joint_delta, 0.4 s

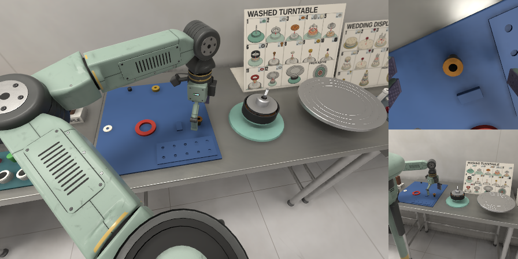R joints -46 105 80 114 73 92 -137, 647 -102 55, 0 0 -100, -92 40 0, 120. Torso joints 560. Base. Head -10 50. Camera 232 -13 485, 63 -11 -77, -17 -99 0

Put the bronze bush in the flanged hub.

R500498506502505496500460 B500500500 E500499
